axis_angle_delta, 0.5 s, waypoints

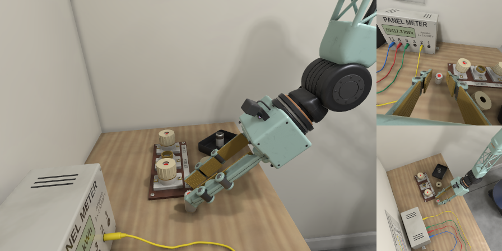R 955 -55 69, 76 -4 -65, -6 -100 0, 50. Camera 985 364 421, -4 -90 -43, -100 8 -6

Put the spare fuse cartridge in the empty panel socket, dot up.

position: 0.8 0.0 -1.0; rotation: -0.02 -1.00 0.10 0.2
